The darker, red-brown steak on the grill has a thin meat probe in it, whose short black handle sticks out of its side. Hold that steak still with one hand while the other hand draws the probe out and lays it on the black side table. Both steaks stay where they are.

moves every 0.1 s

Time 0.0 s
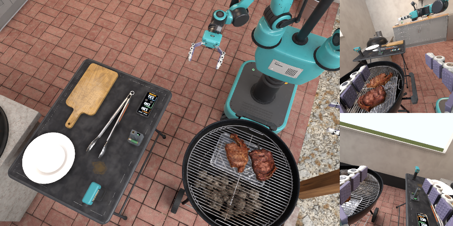C567 R534747410467507406406498533116e621673489 L671766353405507531531501595116e723691400

R500499501500500500482 L500499501500500500496
R502500500501499502500 L499499501498500500500
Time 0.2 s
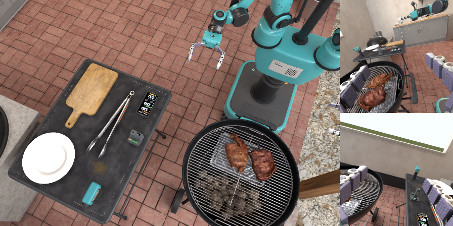C567 R534747410467507406406498533116e621673489 L671766353405507531531501595116e723691400

R505501498504497504463 L498499502495500500491
R511504494508492510500 L494499503487500499500
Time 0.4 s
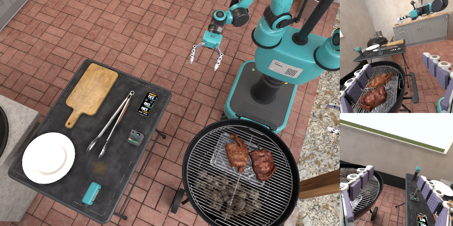C567 R535747409468509406405495531086e621673489 L670767353405508531531504595107e723691400

R517508489514487516462 L489500503479500499496
R525513484518481523500 L483503501470501498500
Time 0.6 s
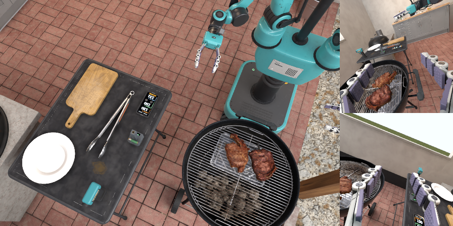C567 R537749407474514404404483523060e622673489 L668767354405512530531516594103e722689402

R533518479522476529475 L478506499463502497496
R542522473523472534500 L474511494458504496500
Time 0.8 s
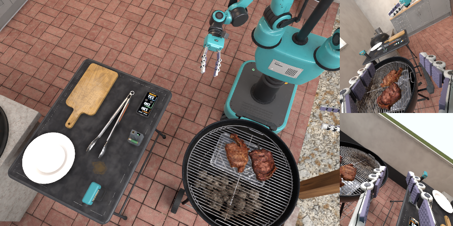C567 R543752403485523404406465506042e623673489 L664768353406520528533535588098e721687405

R548526468523469536481 L471514490455505495497
R553530465521467537500 L470517486453508494500
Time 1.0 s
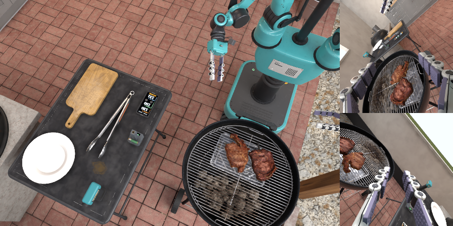C567 R551757397496534406416447485030e625672488 L659771352407528524537556574095e718686407

R555532463520466537500 L471519483453510494500
R557533463518464537500 L472521481452513493500
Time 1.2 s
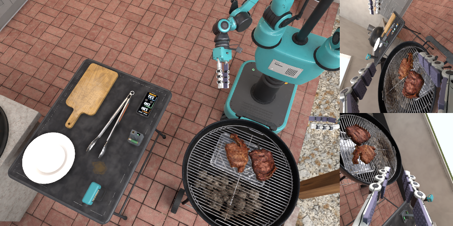C567 R560763391505545411434435463030e625672487 L654774349410537521543572554095e716685409

R557533462516463536500 L473523479452514493500
R556534462515461536500 L474523478452516492500
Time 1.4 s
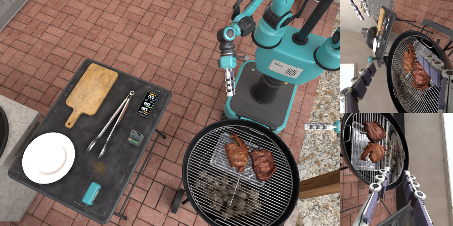C567 R569769384513556418458428444030e626672485 L650779345413546517549582529095e713684409

R555535462513460536500 L475524477452519491500
R554535462512459536500 L477525477452521490500
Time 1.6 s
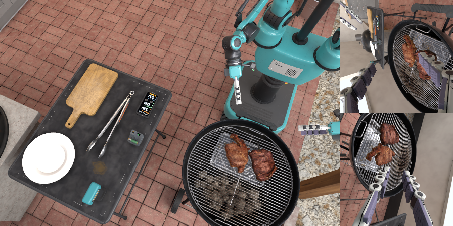C567 R578775377519566427488428432030e625673482 L645783341417554513554584500095e711685409

R554536462511458535500 L478526477452523490500
R553537463511458534500 L479527477452525489500
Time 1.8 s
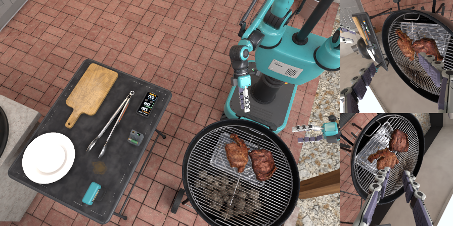C567 R584779372521572434511431428030e623674478 L642786339420559510556579477095e708685409

R552538463510457533500 L480527477453527488500
R550538464509456533500 L482528478453529487500
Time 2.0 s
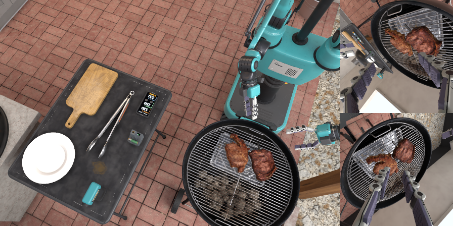C567 R595788364520582447548444432030e623675471 L638792334426567503554561442095e705686408

R547539465508455532500 L483528480454530486500
R543538467508456530500 L486528482456530486500
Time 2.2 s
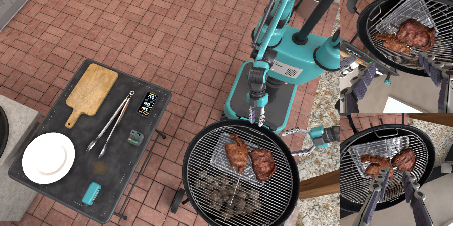C567 R601793359518587454568455442030e623677463 L636796331430571498548545425095e702687407

R537537471508459528500 L488526485459530486500
R530534475507463525500 L491524489463528486500
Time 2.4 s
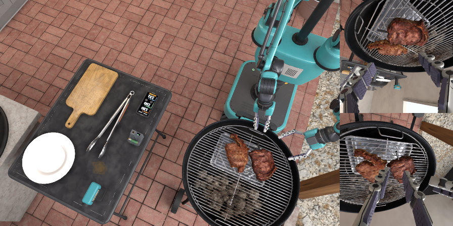C567 R607800354514592463586471459030e624681455 L633801328435575492536522409095e700689406

R524531480506467521500 L494522492468526487500
R517527484504473517500 L496518495473522489500
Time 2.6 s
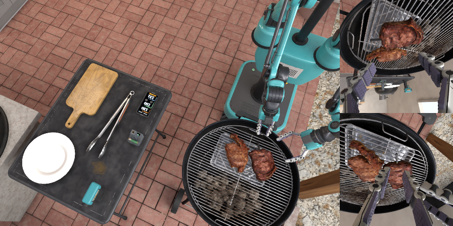C567 R612807349507595470597487481030e625684449 L632806326439578486518496402095e698690405

R512523488504478514500 L498515497478518491500
R507518492503484510500 L499511499484513493500
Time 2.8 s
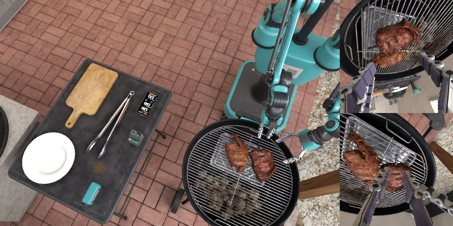C567 R614810347504596472599493490030e626687444 L632808326441579483510486401095e696691404

R504512495502489507500 L500507500489509495500
R501507498501493504500 L500503501494505497500
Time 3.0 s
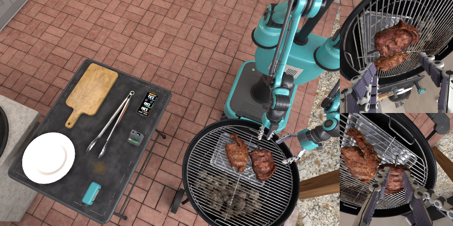C567 R615813346501597474600499499030e627689441 L632810325442579480502477403095e696691404

hold
L500499501
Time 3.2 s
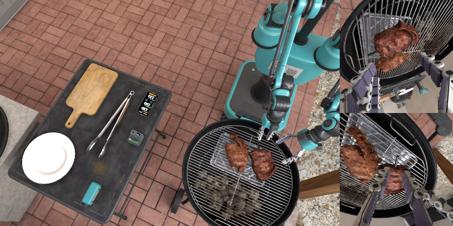C567 R615814346500597474600500501030e627689440 L632810325443579480501476403095e695691404

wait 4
R500497501 L500497501
R500497502 L500497502
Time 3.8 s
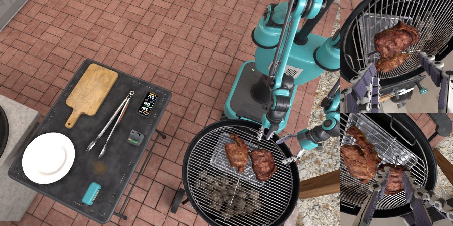C567 R614814346500597474600500501030e627689440 L632810325443580480501476403095e695691404

hold
hold
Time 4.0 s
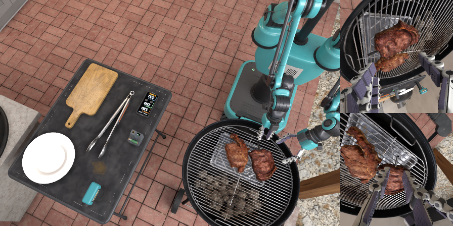C567 R614813346500597474600500501030e627689440 L632810326443580480501476403095e695691404

R500498501
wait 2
R500502500500500500492 L498502501
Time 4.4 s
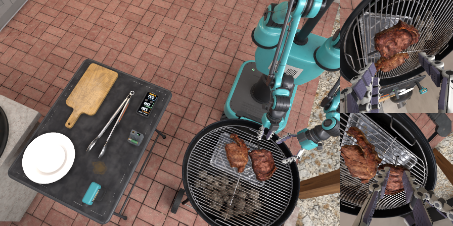C567 R614813346500597474600500501030e627689441 L632810326443580480501476403095e695691404

R500507499 L496507500
R500515497 L493515500
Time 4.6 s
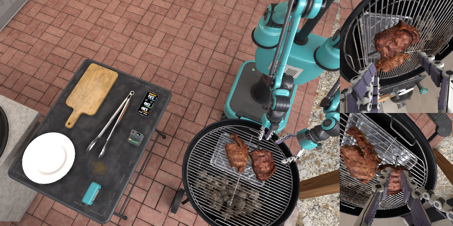C567 R614814346500597474600500501022e627690440 L631811326443580480501476403095e695692404

R501522496 L491522500
R501527495500499500500 L490528500500499500500
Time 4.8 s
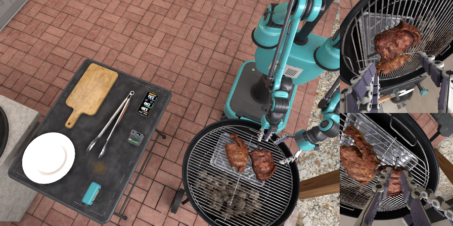C567 R614818345500597474600500501022e627691437 L630815325443579480501476403095e693694401

R501529494 L491531501
R500529494 L492531501
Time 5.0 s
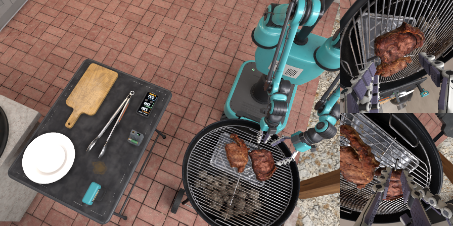C567 R615823344501597474600500502022e626695434 L628820325443579479502476403095e691697398

R500527494 L494529501
R500523495 L496525501
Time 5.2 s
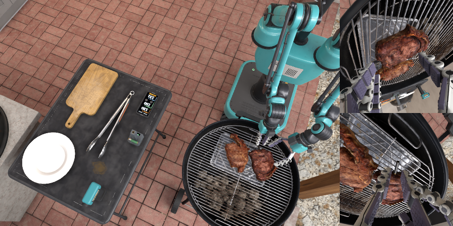C567 R615828343501597474600500502022e626698430 L627825325443579479502476403095e689701395

R501519495 L498521500
R501515496 L499517499
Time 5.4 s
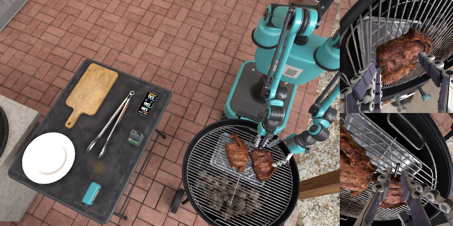C567 R615832342501597474600500502022e625701428 L626829325443579479502476403095e688704393

R501512497 L499513498
R500508498 L500509498
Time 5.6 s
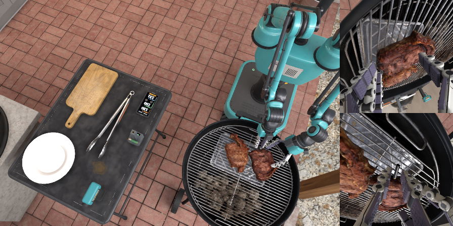C567 R615834341501597474600500502022e625703426 L626832325443579479502476403095e687706392

R500505499 L500504498
R500502500
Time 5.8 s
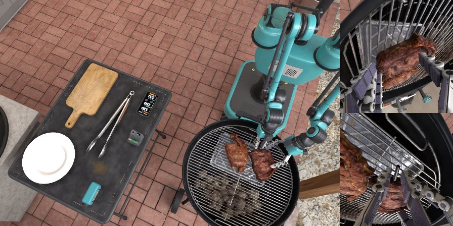C567 R615835341501597474600500502022e625704425 L626833325443579479502476403095e687707391

R500500501500500500478 L500499499
hold
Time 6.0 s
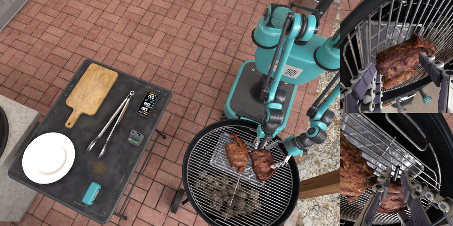C567 R615836341501597474600500502022e625704425 L626834324443579479502476403095e687707391

hold
hold
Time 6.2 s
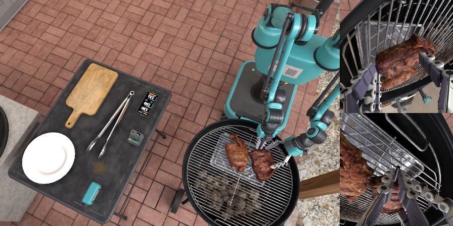C567 R615836341501597474600500502008e625704425 L626834324443580479502476403095e687708391

hold
hold
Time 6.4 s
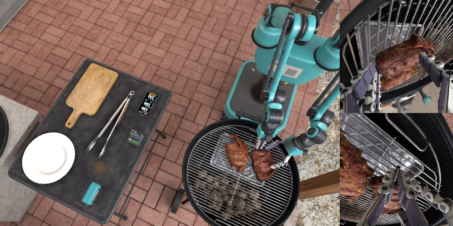C567 R615836341501597474600500502007e625704425 L626834324443580479502476403095e687708391

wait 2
R500498502 L500498498
L501498495
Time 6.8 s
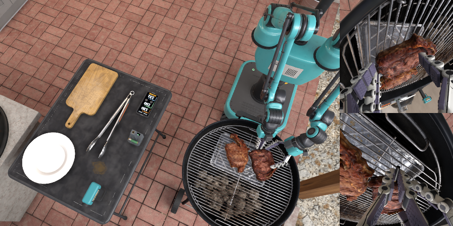C567 R615836341501597474600500502007e625704425 L626834324443580479502476403095e687708391

R500498503 L501498493
R500498504 L501498492
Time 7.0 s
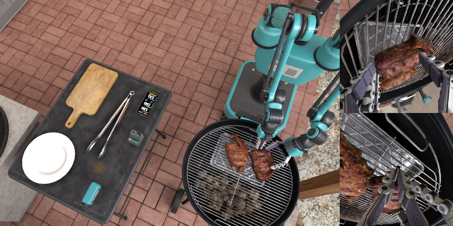C567 R615836341501597474600500502007e625704425 L626834323443580480501476403096e687708390

L500499492
R500498505500499500500 L500499492
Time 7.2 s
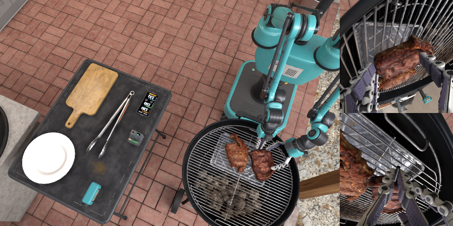C567 R615836341500596474600500501007e625704425 L626834322443580481501477403097e687708390

L500499492
L500499492
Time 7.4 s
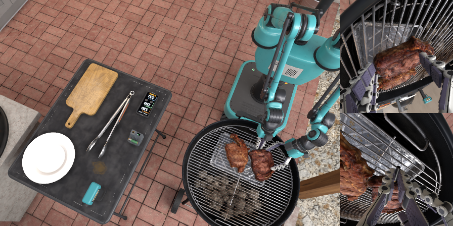C567 R615836341500596473600500501007e625704425 L626834322443580481501478403098e687708390

hold
hold
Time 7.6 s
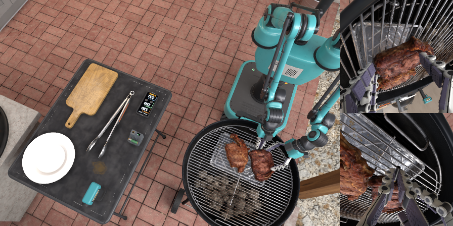C567 R615836341500596472600500500007e625704425 L626834322443580482500478402098e687709390

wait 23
R500498507
hold
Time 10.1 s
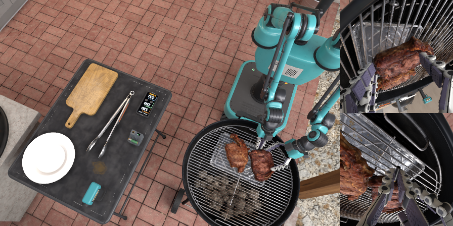C567 R615836341500596472600500500007e625704425 L626834321443580482500478402098e687709389

hold
hold
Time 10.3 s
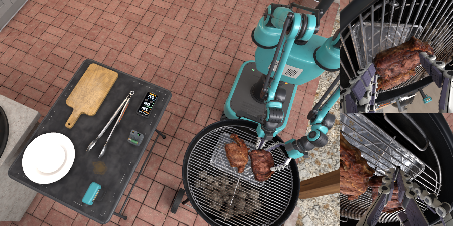C567 R615836341500596472600500500007e625704425 L626834321443580482500478402098e687709389

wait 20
R500499506
hold
hold
hold
hold
hold
hold
hold
hold
hold
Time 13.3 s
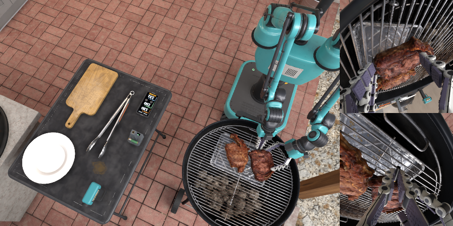C567 R615836341500596472600500500007e625704425 L626834321443580482500478402098e687709389

R500499506
hold
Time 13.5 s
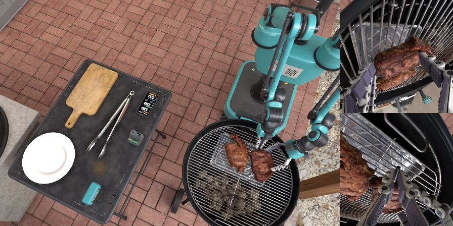C567 R615836341500596472600500500007e625703425 L626834321443580481501478403097e687709389

hold
hold
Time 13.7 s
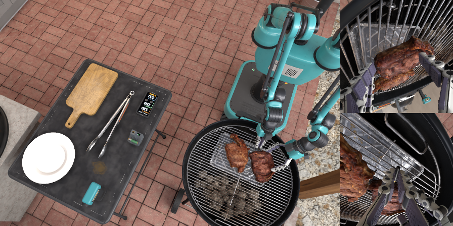C567 R614836342500596474600500501007e625703425 L626834320443580481501477403096e688709389

hold
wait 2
L501493501
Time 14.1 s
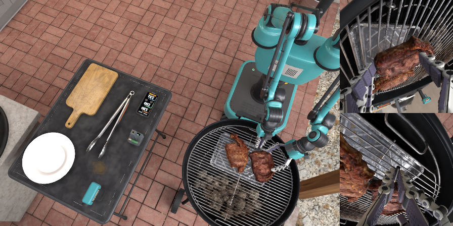C567 R614836342500597474600500501007e625703425 L626834320443580480501477403096e688709389

L501487502
L500479500500501499500
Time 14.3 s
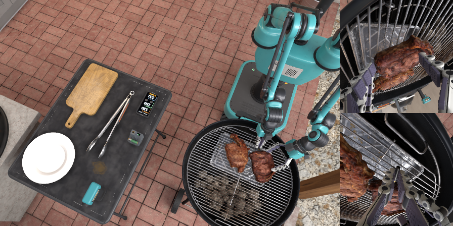C567 R615836342500597474600500501007e625703425 L626832320443580480501476403095e688708390

R500498502 L497476497503503498460
L492479488506506496460
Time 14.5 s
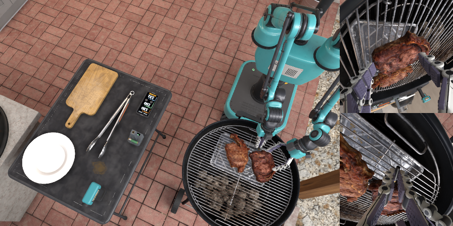C567 R615836342501597474600500502007e625703425 L626829320444580481500477403094e689705392

L488485479509509495460
L483492469510511494460
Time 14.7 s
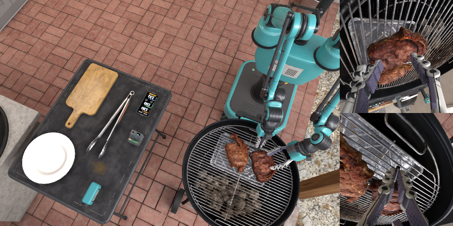C567 R615836342501597474600500502007e625703425 L624826317445583488495482402054e688705391

L480497463511513493460
L479504462511512493461
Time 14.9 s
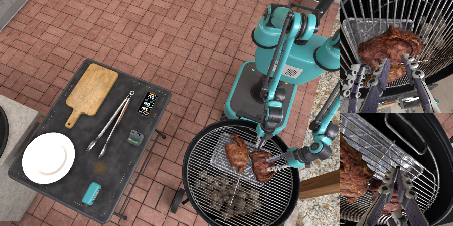C567 R615836342501597474600500502007e625703425 L621825311448586497487489401021e687711388

L481509465510511494500
L485512474507507496500
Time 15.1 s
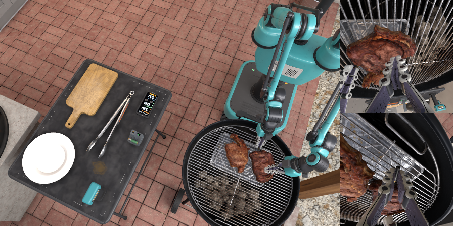C567 R615836342501597474600500502007e625703426 L618827305452588506480496402000e685720383

L490513482504504498500
L494511491501502499500
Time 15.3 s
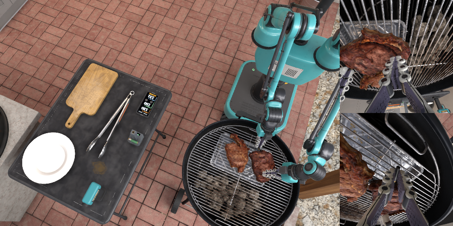C567 R615836342501597474600500502007e625703426 L615829301454588511477500403000e683727380

L497509496
hold
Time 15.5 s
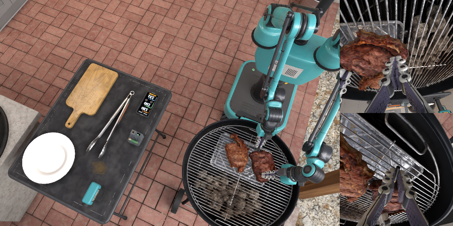C567 R615836342501597474600500502007e625703426 L615830300454588512476500403000e683730379

L499506500
hold
